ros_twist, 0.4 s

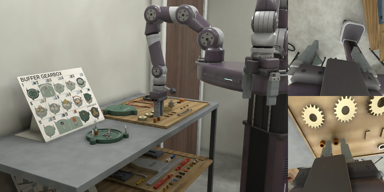R 218 -385 43, -1 1 -100, -81 -58 0, 27. L 247 340 274, 0 0 -100, 0 -100 0, 94. Base. Camera 980 1118 483, -40 -89 -20, -91 41 1

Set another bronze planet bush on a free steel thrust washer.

right_twist: {linear: {x: 0.000, y: 0.000, z: -0.035}, angular: {x: 0.00, y: 0.00, z: 0.00}}
right_gripper: {position: 0.027}
left_twist: {linear: {x: 0.000, y: -0.001, z: 0.000}, angular: {x: 0.00, y: 0.00, z: 0.00}}
left_gripper: {position: 0.094}
cmd_vel: {linear: {x: 0.000, y: 0.000}, angular: {z: 0.000}}
